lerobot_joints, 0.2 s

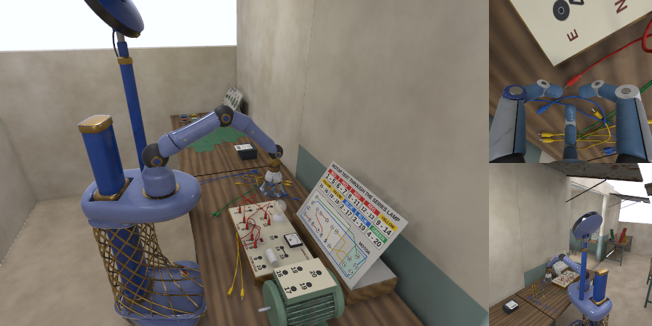R joints -23 59 -6 77 7 46 -124, 584 186 54, -2 -1 -100, -76 65 1, 28, tips 0 -22 133, 19 11 133, -19 11 133. Torso joints 584. Base. Camera 472 -1036 909, -3 88 -48, 100 3 1
{"j1.pos": -23.2, "j2.pos": 58.8, "j3.pos": -5.9, "j4.pos": 76.6, "j5.pos": 6.8, "j6.pos": 46.0, "j7.pos": -124.5, "grip.pos": 20, "thumb_x.pos": 0.0, "thumb_y.pos": -21.8, "thumb_z.pos": 133.0, "index_x.pos": 19.1, "index_y.pos": 11.0, "index_z.pos": 132.8, "middle_x.pos": -19.5, "middle_y.pos": 10.8, "middle_z.pos": 132.9, "t1.pos": 584.4, "forward.pos": 0.0, "left.pos": 0.0, "turn_left.pos": 0.0}

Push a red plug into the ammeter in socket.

{"j1.pos": -23.3, "j2.pos": 59.4, "j3.pos": -5.3, "j4.pos": 76.8, "j5.pos": 6.1, "j6.pos": 44.4, "j7.pos": -126.0, "grip.pos": 20, "thumb_x.pos": 0.0, "thumb_y.pos": -22.2, "thumb_z.pos": 132.9, "index_x.pos": 19.9, "index_y.pos": 11.4, "index_z.pos": 132.9, "middle_x.pos": -19.7, "middle_y.pos": 11.5, "middle_z.pos": 132.5, "t1.pos": 584.5, "forward.pos": 0.0, "left.pos": 0.1, "turn_left.pos": 0.0}
